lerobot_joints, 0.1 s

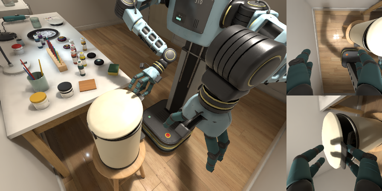R joints 86 -3 -122 104 -155 89 125, 463 62 898, 84 2 -54, -54 -1 -84, 51, tips 19 -33 131, 19 34 131, -19 34 131, -19 -33 131. L joints 86 53 -71 69 -98 104 -75, 552 394 1046, 0 0 -100, 0 -100 0, 112, tips 19 66 131, 19 -66 131, -19 -66 131, -19 66 131. Torso joints 717. Camera 770 444 1360, -48 -52 -70, -78 63 7
{"right_j1.pos": 86.5, "right_j2.pos": -3.0, "right_j3.pos": -122.1, "right_j4.pos": 103.6, "right_j5.pos": -155.2, "right_j6.pos": 88.7, "right_j7.pos": 125.3, "right_grip.pos": 46, "right_thumb_x.pos": 18.6, "right_thumb_y.pos": -32.7, "right_thumb_z.pos": 131.3, "right_index_x.pos": 18.6, "right_index_y.pos": 34.3, "right_index_z.pos": 131.3, "right_middle_x.pos": -18.6, "right_middle_y.pos": 34.2, "right_middle_z.pos": 131.3, "right_ring_x.pos": -18.6, "right_ring_y.pos": -33.0, "right_ring_z.pos": 131.2, "left_j1.pos": 85.9, "left_j2.pos": 53.4, "left_j3.pos": -71.2, "left_j4.pos": 69.3, "left_j5.pos": -98.0, "left_j6.pos": 103.5, "left_j7.pos": -75.5, "left_grip.pos": 100, "left_thumb_x.pos": 18.6, "left_thumb_y.pos": 66.1, "left_thumb_z.pos": 131.0, "left_index_x.pos": 18.6, "left_index_y.pos": -66.1, "left_index_z.pos": 131.0, "left_middle_x.pos": -18.6, "left_middle_y.pos": -66.1, "left_middle_z.pos": 131.0, "left_ring_x.pos": -18.6, "left_ring_y.pos": 66.1, "left_ring_z.pos": 131.0, "t1.pos": 717.1}

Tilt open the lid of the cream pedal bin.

{"right_j1.pos": 94.9, "right_j2.pos": 2.5, "right_j3.pos": -114.3, "right_j4.pos": 107.5, "right_j5.pos": -146.7, "right_j6.pos": 85.2, "right_j7.pos": 116.6, "right_grip.pos": 44, "right_thumb_x.pos": 18.6, "right_thumb_y.pos": -32.9, "right_thumb_z.pos": 131.4, "right_index_x.pos": 18.6, "right_index_y.pos": 32.3, "right_index_z.pos": 131.3, "right_middle_x.pos": -18.6, "right_middle_y.pos": 32.2, "right_middle_z.pos": 131.3, "right_ring_x.pos": -18.6, "right_ring_y.pos": -33.3, "right_ring_z.pos": 131.2, "left_j1.pos": 85.8, "left_j2.pos": 53.4, "left_j3.pos": -71.2, "left_j4.pos": 69.3, "left_j5.pos": -98.0, "left_j6.pos": 103.4, "left_j7.pos": -75.4, "left_grip.pos": 100, "left_thumb_x.pos": 18.6, "left_thumb_y.pos": 66.1, "left_thumb_z.pos": 131.0, "left_index_x.pos": 18.6, "left_index_y.pos": -66.1, "left_index_z.pos": 131.0, "left_middle_x.pos": -18.6, "left_middle_y.pos": -66.1, "left_middle_z.pos": 131.0, "left_ring_x.pos": -18.6, "left_ring_y.pos": 66.2, "left_ring_z.pos": 131.0, "t1.pos": 717.8}
